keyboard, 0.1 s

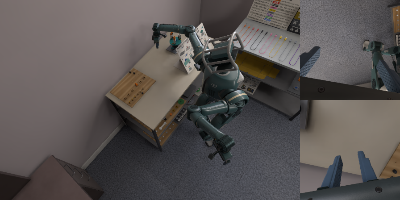R -130 1344 1404, -5 100 -7, -13 -7 -99, 31. L 232 1170 290, 0 100 0, -35 0 94, 110. Base. Camera 1548, -13 85 50, 99 15 0

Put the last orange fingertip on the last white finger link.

R> a16 f6 s21 q4 j1
